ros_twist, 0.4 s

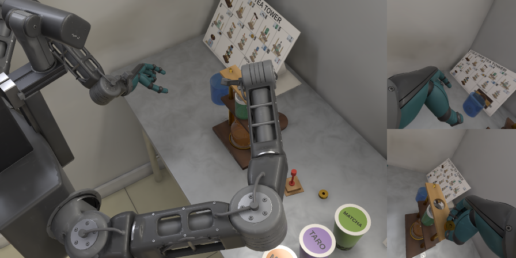R 625 -162 1084, 0 0 -100, 87 50 0, 19, tips 15 30 124, 24 65 125, 5 63 125, -10 41 62. L 536 172 997, 66 -47 -58, -58 -81 0, 47, tips 15 -4 124, 16 -89 126, 6 -44 74, -10 -40 66. Base. Camera -23 -696 2010, 38 50 -78, 73 -68 -8

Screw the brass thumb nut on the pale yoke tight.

right_twist: {linear: {x: -0.001, y: 0.002, z: 0.001}, angular: {x: 0.00, y: 0.00, z: -0.18}}
right_gripper: {position: 0.004}
right_thumb: {thumb_x: -0.002, thumb_y: -0.004, thumb_z: 0.004}
right_index: {index_x: 0.000, index_y: 0.002, index_z: 0.001}
right_middle: {middle_x: 0.000, middle_y: 0.000, middle_z: 0.000}
right_ring: {ring_x: 0.000, ring_y: 0.003, ring_z: -0.011}
left_twist: {linear: {x: 0.000, y: 0.000, z: 0.000}, angular: {x: 0.00, y: 0.00, z: 0.00}}
left_gripper: {position: 0.047}
left_thumb: {thumb_x: 0.000, thumb_y: 0.000, thumb_z: 0.000}
left_index: {index_x: 0.000, index_y: 0.000, index_z: 0.000}
left_middle: {middle_x: 0.000, middle_y: 0.000, middle_z: 0.000}
left_ring: {ring_x: 0.000, ring_y: 0.000, ring_z: 0.000}
cmd_vel: {linear: {x: 0.000, y: 0.000}, angular: {z: 0.000}}
